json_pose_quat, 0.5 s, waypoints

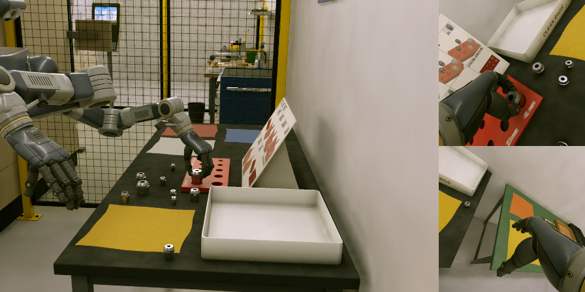R 360 -393 213, 0 0 -100, 96 -28 0, 96, tips 15 -12 123, 21 106 124, 4 106 125, -13 107 122, -28 104 102. L 578 222 56, 1 0 -100, -90 45 0, 32, tips 15 -23 124, 24 -68 126, 6 -70 126, -10 -43 56, -22 -42 51. Base. Camera 721 -1202 554, -5 96 -27, 100 6 2
{"right": {"position": [0.360, -0.393, 0.213], "rotation": [0.002, 0.801, 0.599, 0.000], "gripper": 0.096, "thumb": [0.015, -0.012, 0.123], "index": [0.021, 0.106, 0.124], "middle": [0.004, 0.106, 0.125], "ring": [-0.013, 0.107, 0.122], "little": [-0.028, 0.104, 0.102]}, "left": {"position": [0.578, 0.222, 0.056], "rotation": [0.003, -0.526, 0.850, 0.000], "gripper": 0.032, "thumb": [0.015, -0.023, 0.124], "index": [0.024, -0.068, 0.126], "middle": [0.006, -0.070, 0.126], "ring": [-0.010, -0.043, 0.056], "little": [-0.022, -0.042, 0.051]}, "base": [0.000, 0.000, 0.000]}

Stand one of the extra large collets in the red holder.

{"left": {"position": [0.579, 0.222, 0.045], "gripper": 0.017, "thumb": [0.017, -0.044, 0.119], "index": [0.022, -0.056, 0.123], "middle": [0.006, -0.060, 0.122], "ring": [-0.010, -0.044, 0.055]}}
